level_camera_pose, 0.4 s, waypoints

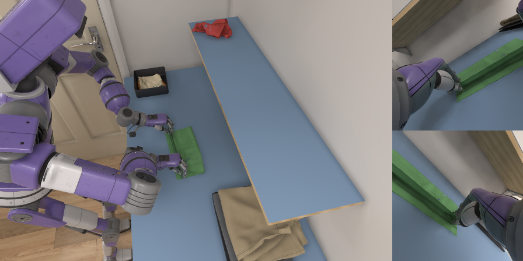R -83 917 558, 45 89 -10, 88 -42 24, 0, tips 13 38 125, 20 49 125, 4 47 125, -13 47 121. L -150 919 774, 42 91 6, -87 42 -24, 0, tips 16 -44 125, 21 -55 127, 3 -49 126, -13 -47 122. Base. Camera 1700, -2 76 65, 100 3 0
R479729389545589490588458524000t500500500i500500500m500500500r500500500 L462730444542591506413542476000t500500500i500500500m500500500r500500500 B500500500

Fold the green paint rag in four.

Rt503512496i501496499m500501499r500504501 Lt500490496i499508497m501501498r500496500
